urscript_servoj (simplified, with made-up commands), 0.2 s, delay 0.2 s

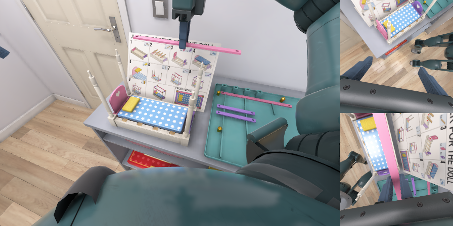R joints 115 50 -91 90 -73 107 -2, 469 -269 321, 0 1 -100, 71 -70 0, 17. L joints 113 45 -89 82 -55 93 130, 487 179 353, -3 -44 -90, -100 7 0, 110. Torso joints 390. Base. Head -27 49. Camera 99 -35 494, 58 -29 -76, -45 -89 0
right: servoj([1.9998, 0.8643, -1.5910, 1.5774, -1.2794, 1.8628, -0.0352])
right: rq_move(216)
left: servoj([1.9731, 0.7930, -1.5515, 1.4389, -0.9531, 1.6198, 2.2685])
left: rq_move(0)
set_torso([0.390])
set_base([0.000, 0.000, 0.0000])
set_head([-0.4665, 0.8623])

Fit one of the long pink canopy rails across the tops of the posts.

right: servoj([1.9374, 0.6270, -1.6292, 1.3676, -1.3065, 1.7740, -0.0378])
right: rq_move(255)
left: servoj([1.9729, 0.7934, -1.5513, 1.4405, -0.9528, 1.6190, 2.2694])
set_head([-0.4639, 0.8622])
